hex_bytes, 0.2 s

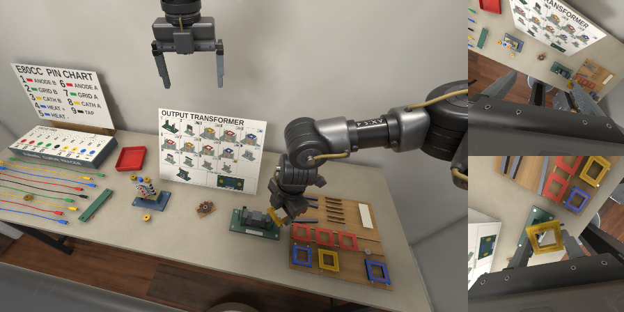R 142 573 287, 0 100 0, 46 0 -89, 59. L -92 235 439, 0 100 0, 100 0 4, 110. Base. Camera 734, 0 74 67, 100 0 0

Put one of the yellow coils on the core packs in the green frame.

6F36DF8B47FB7E5BC7913800800800800800800000800800800
